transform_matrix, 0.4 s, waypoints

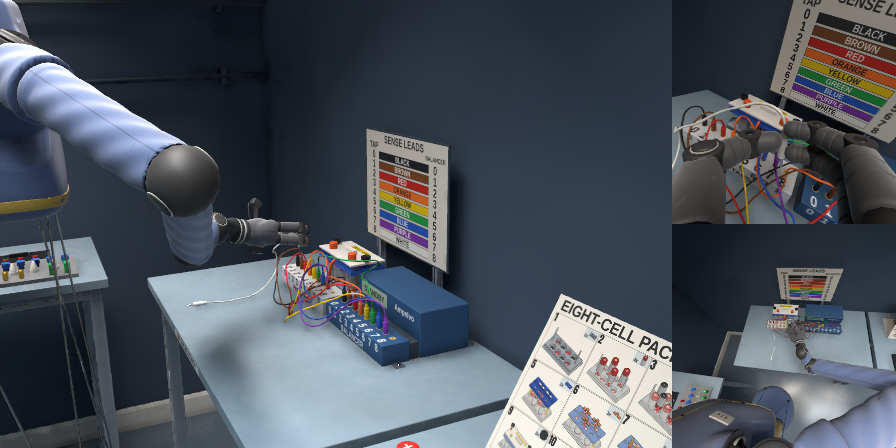R 711 -222 204, 93 26 -27, 33 -91 24, 1, tips 0 -14 159, 15 9 161, -15 12 161. Base. Camera 89 -1854 690, 39 89 -25, 91 -41 -2
matrix: 0.177 0.331 0.927 0.711 0.315 -0.911 0.265 -0.222 0.932 0.245 -0.266 0.204; gripper: 0.001; thumb: 0.000 -0.014 0.159; index: 0.015 0.009 0.161; middle: -0.015 0.012 0.161
base: 0.000 0.000 0.000

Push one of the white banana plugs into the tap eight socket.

matrix: 0.060 0.270 0.961 0.766 0.017 -0.963 0.269 -0.256 0.998 0.000 -0.062 0.152; gripper: 0.000; thumb: 0.000 0.000 0.150; index: 0.015 -0.003 0.154; middle: -0.015 0.000 0.154
base: 0.000 0.000 -0.001
